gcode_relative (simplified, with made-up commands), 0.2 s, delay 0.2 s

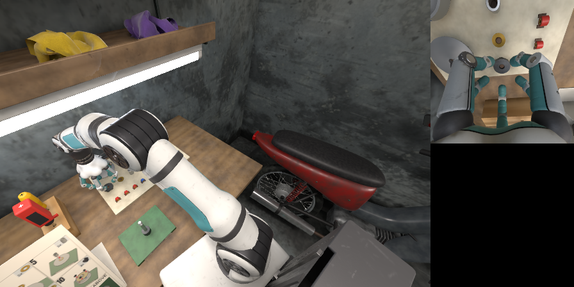R 632 275 73, 0 0 -100, -66 75 0, 56, tips 0 -36 147, 34 -11 146, 21 29 147, -21 29 147, -34 -11 146. Base. Camera 7 139 730, 56 -43 -71, -61 -79 0

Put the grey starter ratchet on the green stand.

G91 G1 X0.3 Y1.8 Z-13.0 A0.0 B0.0 C0.0 S56.0
